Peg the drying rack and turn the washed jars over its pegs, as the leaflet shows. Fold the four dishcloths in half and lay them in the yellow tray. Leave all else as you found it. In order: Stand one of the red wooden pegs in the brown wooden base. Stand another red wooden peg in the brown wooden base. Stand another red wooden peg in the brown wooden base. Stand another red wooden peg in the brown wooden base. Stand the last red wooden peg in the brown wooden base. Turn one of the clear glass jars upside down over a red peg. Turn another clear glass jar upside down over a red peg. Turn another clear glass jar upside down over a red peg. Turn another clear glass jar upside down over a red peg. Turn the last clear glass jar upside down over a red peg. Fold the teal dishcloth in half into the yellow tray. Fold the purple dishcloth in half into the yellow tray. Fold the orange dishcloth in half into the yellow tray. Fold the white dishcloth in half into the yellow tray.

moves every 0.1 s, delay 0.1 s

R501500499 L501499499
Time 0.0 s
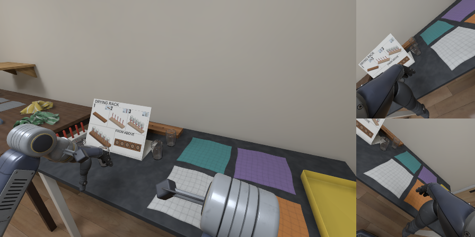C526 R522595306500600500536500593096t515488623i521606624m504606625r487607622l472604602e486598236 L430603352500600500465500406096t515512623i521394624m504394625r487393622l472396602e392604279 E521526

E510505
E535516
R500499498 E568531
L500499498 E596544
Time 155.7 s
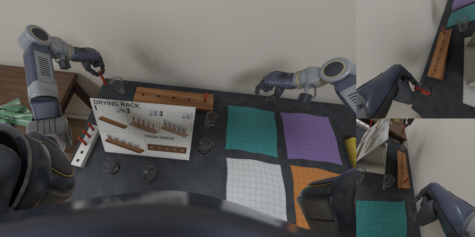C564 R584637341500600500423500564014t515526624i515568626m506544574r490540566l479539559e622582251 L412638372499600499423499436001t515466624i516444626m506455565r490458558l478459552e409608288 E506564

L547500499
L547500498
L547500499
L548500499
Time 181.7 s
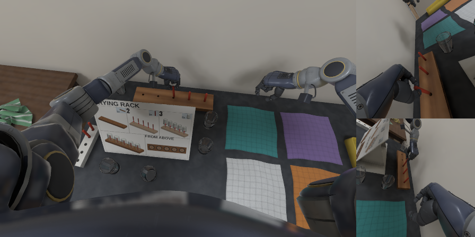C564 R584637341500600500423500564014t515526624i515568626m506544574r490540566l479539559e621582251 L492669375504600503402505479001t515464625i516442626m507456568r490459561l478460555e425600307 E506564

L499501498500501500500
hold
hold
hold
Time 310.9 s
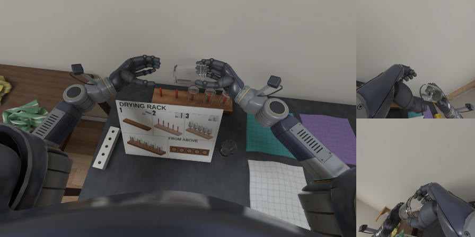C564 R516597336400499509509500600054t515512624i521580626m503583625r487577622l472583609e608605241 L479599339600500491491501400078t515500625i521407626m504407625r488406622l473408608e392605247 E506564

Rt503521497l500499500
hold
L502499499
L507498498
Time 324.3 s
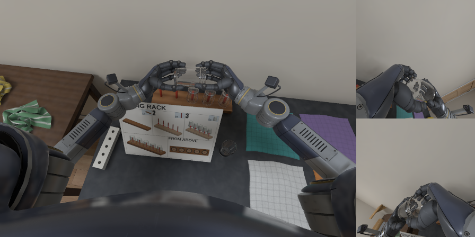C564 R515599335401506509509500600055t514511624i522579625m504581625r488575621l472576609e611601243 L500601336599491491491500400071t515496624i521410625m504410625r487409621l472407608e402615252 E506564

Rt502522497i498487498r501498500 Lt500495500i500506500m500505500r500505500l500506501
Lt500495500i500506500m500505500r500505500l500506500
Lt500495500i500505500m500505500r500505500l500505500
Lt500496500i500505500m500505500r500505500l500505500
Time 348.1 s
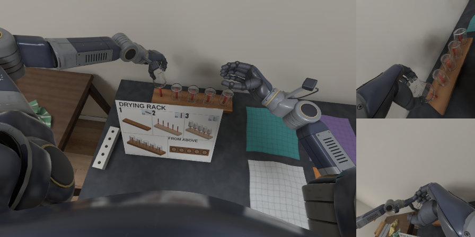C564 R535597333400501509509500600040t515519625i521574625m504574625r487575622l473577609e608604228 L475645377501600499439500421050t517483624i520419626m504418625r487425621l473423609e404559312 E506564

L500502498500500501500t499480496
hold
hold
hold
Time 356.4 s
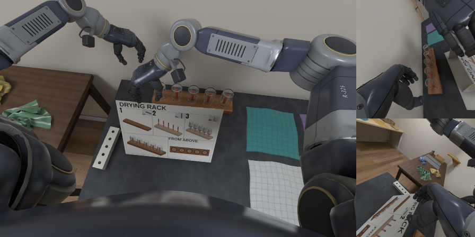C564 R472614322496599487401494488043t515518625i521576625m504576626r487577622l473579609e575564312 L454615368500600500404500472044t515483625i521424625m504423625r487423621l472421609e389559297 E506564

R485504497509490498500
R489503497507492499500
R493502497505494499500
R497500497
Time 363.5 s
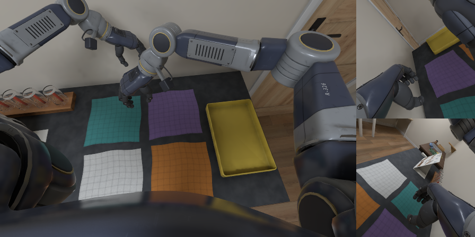C564 R466618322500600500404500471044t515518625i521576625m504576626r487577622l473579609e565563314 L455617367500600500404500472044t515483625i521424625m504423625r487423621l472421609e389559297 E506564

R501520499e500522500 L501520499e501521502
R501520499e499521500 L501520499e501521502
R501521498e499522500 L501520498e501522501
R501518498e499520500 L501518498e501520501
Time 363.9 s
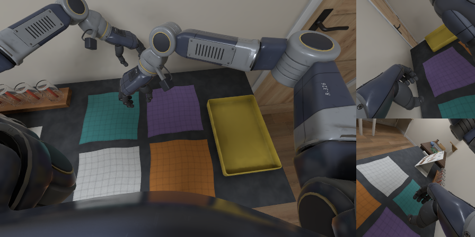C564 R466617322500600500404500471044t515518625i521576625m504576626r487577622l473579609e565562314 L455617368500600500404500472044t515483625i521424625m504423625r487423621l472421609e389559297 E506564

R501516499e499518500 L501516499e501518502
R501516499e499519500 L501516499e501518502
R501514499e499517500 L501513499e501517502
R501508499e500511500 L501507499e501511501
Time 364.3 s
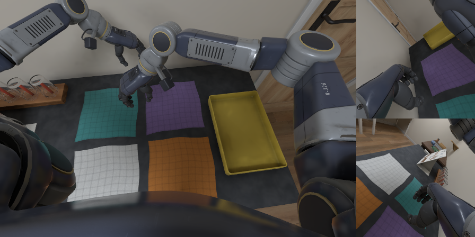C564 R466617322500600500404500471044t515518625i521576625m504576626r487577622l473579609e565563314 L455617368500600500404500472044t515483625i521424625m504423625r487423621l472421609e389559297 E506564

hold
hold
R495503497500501500500t500504500i500496500m500496500r500496500l500497500 L495503497500501500500t500496500i500503500m500503500r500503500l500503500
R488507495500502500500i500498499m500498499l500496500 L489508496500502500500t500496499i500501500m500501500r500504500l500504500
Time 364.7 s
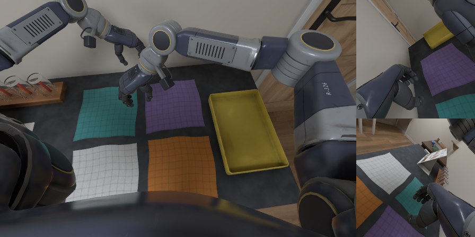C564 R466616322500600500404500471044t515518625i521576625m504576626r487577622l473579609e565563314 L455616368500600500404500472044t515483625i521424625m504423625r487423621l472421609e389560297 E506564

R480511494500502500500t500511498i500495499m500497499 L483511495500502500500t501489498i500504499m500503499
R474514493500503500500t500503499i500498500 L478514494500503500500t500497500i500501500m500501500
R470516492501504500500t500507499i500496500m500497500e474505501 L474517494500504500500t500492499i500504500m500503500
R468517491501504501500t500495501i500501501m500500501e471503500 L472518493500505501500t500501500i500499500m500500501e495509492
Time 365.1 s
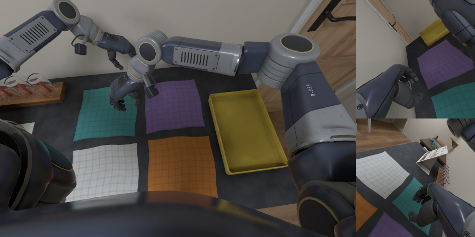C564 R456622319501600499403500476032t515526623i521571625m504573625r487573622l473575609e557565315 L446622366501600500403501476033t516475624i521427625m504426625r487427621l472425609e387564294 E506564

R467517491501504501500 L471518492500504501500t500504500i500500501m500501500e496509492
R467517491501505501500m500501500 L471518493500504500500e497510492
R467518491500505500500t500498500 L471519492500505500500e498510493
R467519491500504500500 L471519492500505501500t500502501e499510494
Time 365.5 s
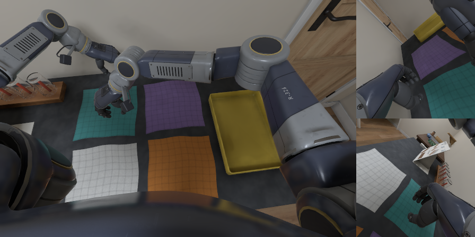C564 R441629316500600500402500482036t515522624i521572626m504572625r487573622l473575609e544566314 L432630363501600500402501483035t515477624i521427626m504427625r487427621l472425609e385568289 E506564

R467519491501504501500 L472521493500505501500e501511497
R469520491501505501500 L475522494500505500500e503511499
R473525492501504501500 L479526494500504500500e504513500
R478530494501503501500 L483529495e505514501
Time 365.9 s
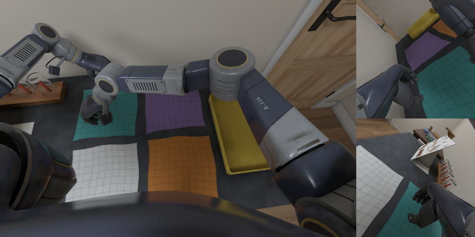C564 R426639312501600500401501489036t515521624i521572626m504573625r487573622l473575609e529570310 L420640360501600500401501490036t515479625i521428626m504428625r487427621l472425609e385573287 E506564

R486531495 L490529497e507515503
R493529497 L495527498e508513504
R499524498 L499522498
R501517499 L501515499
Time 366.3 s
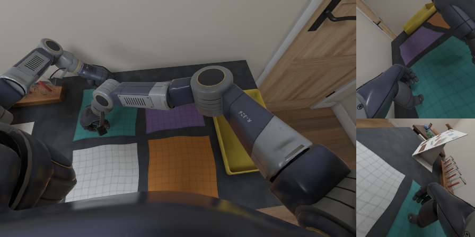C564 R420653311500600500400500491036t515521624i521572626m504573625r487573622l473575609e520578304 L416653359500600500400500491036t515479625i521428626m504428625r487427621l472425609e388579288 E506564

R501508499 L501507499
hold
hold
hold
hold
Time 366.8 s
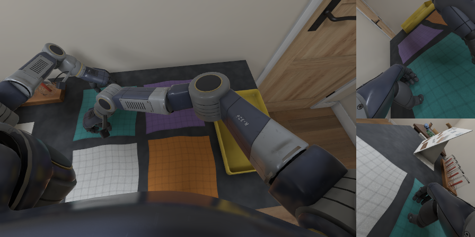C564 R420656311500600500400500491036t515521624i521572626m504573625r487573622l473575609e519581302 L416656359500600500400500491036t515479625i521428626m504428625r487427621l472425609e389581288 E506564

hold
L502499500
R502498499
L502498499
R501499499
hold
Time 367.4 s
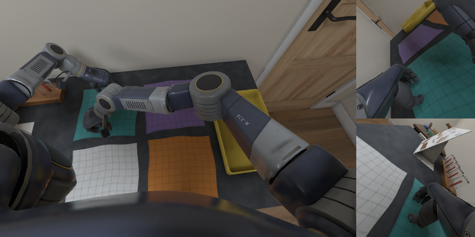C564 R420656311500600501400500491036t515521624i521572626m504573625r487573622l473575609e519581303 L416656360500600500400500491036t515479625i521428626m504428625r487427621l472425609e389581288 E506564

hold
R501502499 L500502499
R502505499 L500505499
R501506499 L501506498
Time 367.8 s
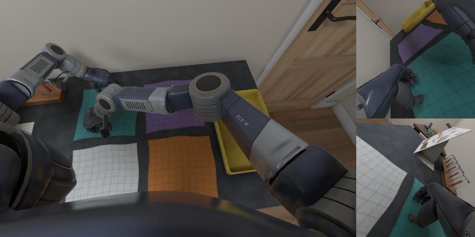C564 R420657311500600500400500491036t515521624i521572626m504573625r487573622l473575609e519581302 L416657360500600500400500491036t515479625i521428626m504428625r487427621l472425609e389581288 E506564

R501505498500500500500 L501505498
R501504498 L500503499
R501503499 L501502499
L501501499
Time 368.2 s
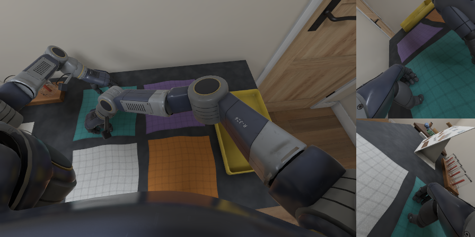C564 R420659311500600500400500491036t515521624i521572626m504573625r487573622l473575609e518583301 L416659359500600500400500491036t515479625i521428626m504428625r487427621l472425609e390583289 E506564

R502501499 L501501499
Li500500499
R501501499
hold
hold
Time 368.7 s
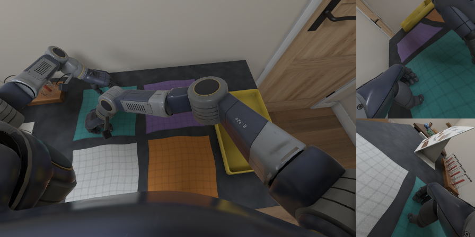C564 R420659311499600500400500491036t515521624i521572626m504573625r487573622l473575609e518583301 L416659360500600500400500491036t515479625i521428625m504428625r487427621l472425609e390583289 E506564

R502501499500500500500i500500499 Lt499499499
R502501499500500501500i500499500r500497500l500497500 L501501499501500499500t500497499i500502500m500502500r500502500l500502500
Rt501508499i500495499m500498499r500494500l500494500 Lt500492499r500505500l500505500
Rt501515497i500491499m500496499l500494500 L501501499500500499500t501484497i500506499m500504499
Rt502520495i500490498m500495499 Lt501479495i499508498m500504498
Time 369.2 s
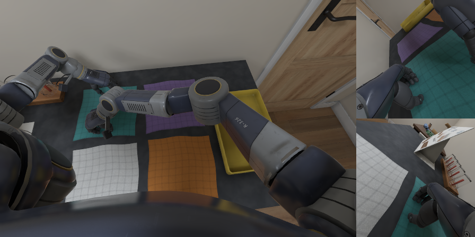C564 R420659312499600500400499491035t515522624i521571625m504572625r487570622l472572609e518584301 L415659360501600501400501491034t515479624i521429625m504429625r487429621l472427609e390583289 E506564

Rt501518495i500492498m500495499r500498500l500498500 Lt501482496i499507499m500505499r500503500l500502500
Rt500505499i500496499r500496500l500497500 Lt500494499i500503500m500503500r500503500l500503500
Rt498484504i500509502m500503501r500504500l500505500 Lt500503502i500501501r500504500l500504500
Rt499484505i500510503m500502502r500503500l500503500 Lt499506502r500502500
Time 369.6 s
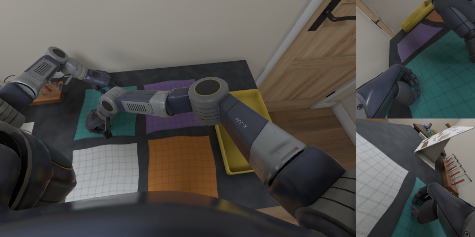C564 R420660311499600500400499491008t516541620i521561623m504566624r487565622l472567609e519584301 L416660360502600500400502491009t516459620i521436624m504434624r487434621l472431609e390584289 E506564

Ri500510502r500503500l500503500 Lt499508503i500498501m500499501r500499500l500499500
Ri500507501 Lt499511502i500496501m500498501r500496500l500496500
Rt500502500i500499500m500499500r500494500l500494500 L500500499t500508502i500498501m500500501r500498500l500498500
Rt501509498i500493499m500498499 Lt500506501
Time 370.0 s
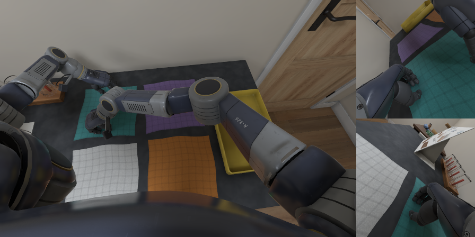C564 R420659311499600500400499491026t515528624i521570625m504568626r487569622l472571609e518584301 L416659360502600500400502491018t515468623i521435625m504433625r487434621l472432609e390584289 E506564

Rt501516496i500489498m500496499 Li501498501
Rt501516495i500490497m500496498 Lt500504501
Rt501512496i500491498m500496499r500498500l500498500 Lt500498500i500501500m500501500r500506500l501506500
Rm500497499r500498500l500497500 Lt501490498i500505499m500503499
